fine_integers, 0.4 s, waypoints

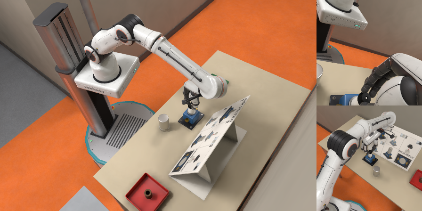R 606 -85 134, -2 0 -100, -65 76 1, 19, tips 20 47 176, 33 85 177, 9 88 178, -15 61 80, -31 59 72. Base. Camera 809 -790 1103, -29 53 -80, 92 38 -9
60632,-8501,13431,10829,-29337,-70,1860,2035,4678,17634,3345,8526,17750,871,8811,17831,-1470,6118,7974,-3102,5910,7229,0,0,0

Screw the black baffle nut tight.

60626,-8571,13601,11476,-29136,-86,2244,2029,4563,17633,3312,8806,17774,871,8971,17833,-1506,6167,7938,-2992,5847,7287,-12,4,1
